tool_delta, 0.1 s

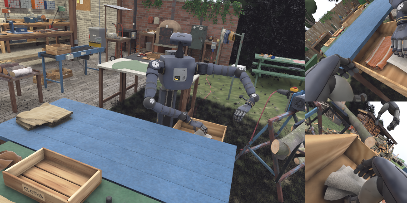R 489 925 1648, 41 91 -10, 88 -43 -20, 56, tips 15 11 125, 21 82 126, 4 83 125, -12 83 122, -27 85 109. L 731 739 1577, -21 97 -15, 77 26 58, 52, tips 15 -13 124, 21 -80 125, 4 -81 125, -12 -81 122, -28 -83 109. Base. Camera 1621, 3 38 93, 100 -9 0

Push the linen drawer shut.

R501492497502500500499t500500500i500500500m500500500r500500500l500500500 L500500500500500500501t500501500i500500500m500500500r500500500 B500500500
